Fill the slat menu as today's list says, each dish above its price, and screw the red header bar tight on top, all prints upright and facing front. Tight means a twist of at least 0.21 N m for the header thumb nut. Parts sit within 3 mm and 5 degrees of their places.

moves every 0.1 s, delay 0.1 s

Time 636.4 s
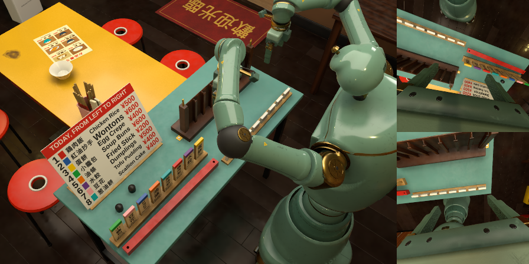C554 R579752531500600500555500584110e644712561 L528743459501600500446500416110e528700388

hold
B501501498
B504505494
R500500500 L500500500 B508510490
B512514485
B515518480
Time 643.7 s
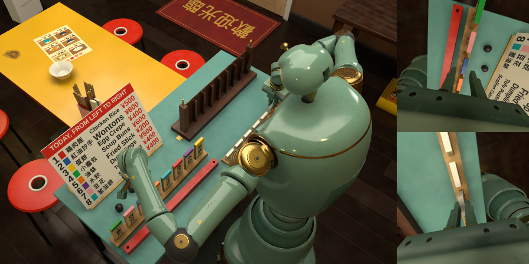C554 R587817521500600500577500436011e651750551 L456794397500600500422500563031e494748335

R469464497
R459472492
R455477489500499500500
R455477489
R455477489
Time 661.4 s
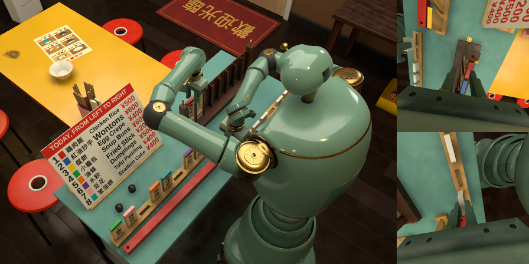C554 R541810465499600500576501435011e579753530 L502781493499600500422500563031e472723425

R526489543 L488501459
R523486544 L480503459
R511481542 L487511460
R497475541 L499520461
R483471536500499499500 L512526467
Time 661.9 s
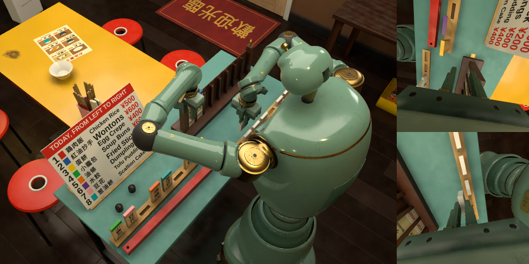C554 R551801489499600500576500435011e598744545 L496785471499600500422499563031e466727403

R473470530 L521527473500500500500
R468469527501499500500e494478497 L522523480
R467468525e490479494 L518518486500500499500
R466469526 L510510492
R466473527
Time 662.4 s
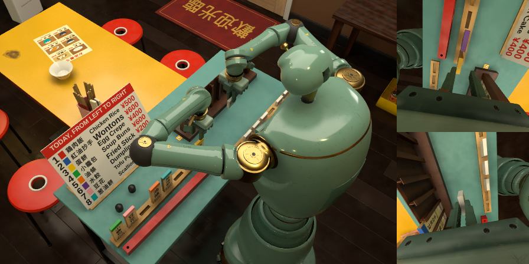C554 R535784504501600500577499437011e594731543 L506797459500600500422500563031e465733400

R464480528501499501500
R463486528
R467493525
R475499520
R487501511
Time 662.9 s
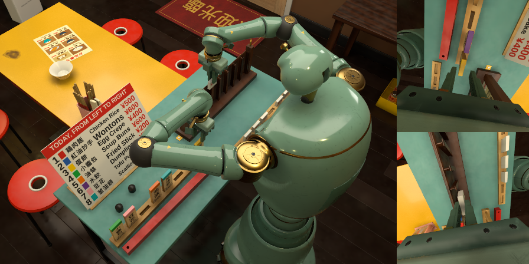C554 R515776518501600499578499438011e585725535 L506797459500600500422500563031e465733400

hold
R500501500
hold
R500502499 L501501499
R501510499 L501506499
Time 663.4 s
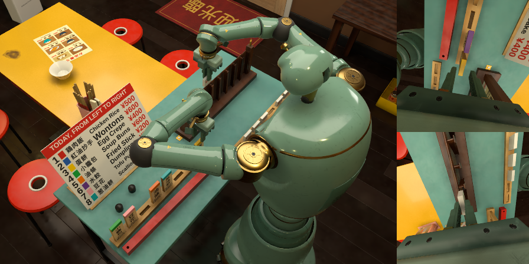C554 R513776520500600500578500437011e584726535 L506797459500600500422500563031e465733400

R501518499501501500500 L501512499500499500500
R501521499 L500514499
R500521499 L500513499500499500500
R501520499 L501511499
R501517499 L501509499
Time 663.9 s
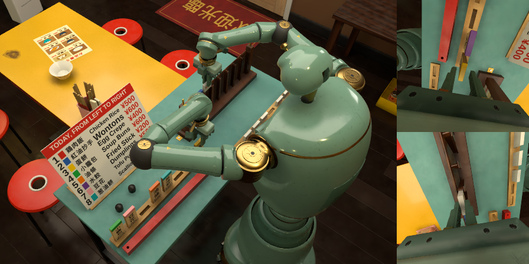C554 R513786520500600501577501437011e584732535 L506804459500600500421500562031e465737400

R501510500 L501505499
hold
hold
R500500499500500500520 L500500500500500500469
hold
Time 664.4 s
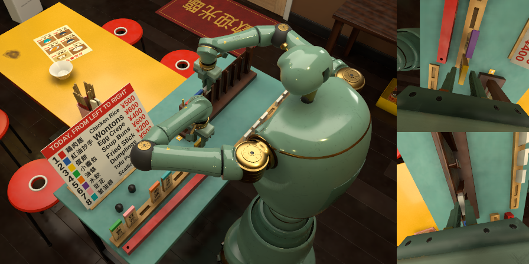C554 R513790520500600501577501437014e584734536 L507806458500600500421500562030e465738400

hold
R501499500
R501497500 L501498500
R500488500 L501488500
R503480500 L500476500
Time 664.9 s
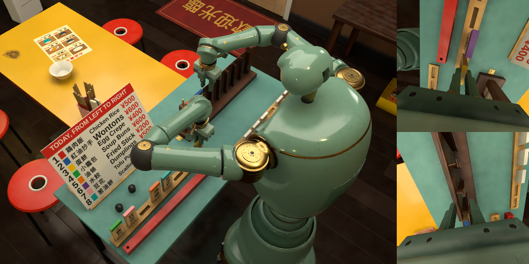C554 R513789520500600501577501437031e584732535 L507805459500600500421501562011e465737400

R516480502e515492510 L495464504
R531484506 L491455509
R543492509 L491452514
R550500510499500500500 L494453519
R552506509 L501458527
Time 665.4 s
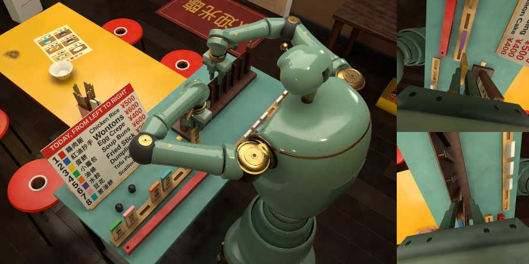C554 R528782523499600501578501437031e600730546 L503783463500600500421500562011e467723401

R552510508 L510464535
R553514507 L517472540
R552517506 L521479542501501500500
R550518506 L522482543
R551519505 L523482543
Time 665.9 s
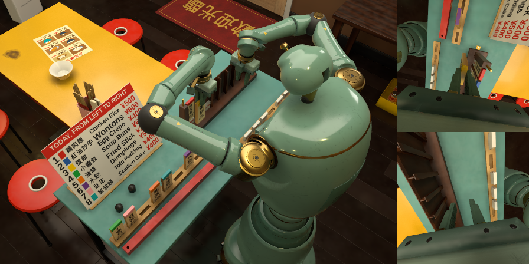C554 R556789528499600501577502437031e627734553 L510767484500600499422501562011e475712424

R550519505 L523482543
R551519506499500499500 L520483545
R551519506 L510487548501501500500
R549519505 L499492548
R544525504 L490497540
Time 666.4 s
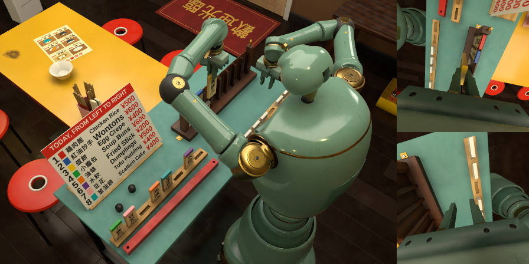C554 R584800532499600500578501437031e657740550 L518758510501600499422501563011e491709446

R537530504 L487500528
R524532502500500499500 L490501515
R510529500 L496501504
R503517499
hold
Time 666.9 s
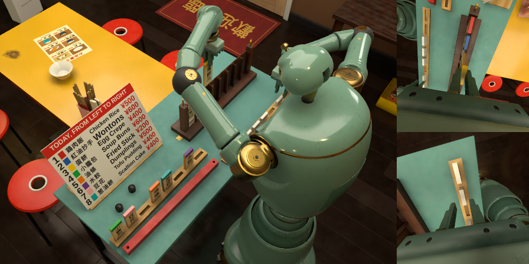C554 R597816534500600500578500437031e667745546 L515758520500600500422500563011e495711451

hold
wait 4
R500499500
hold
hold
R500504499 L500512499
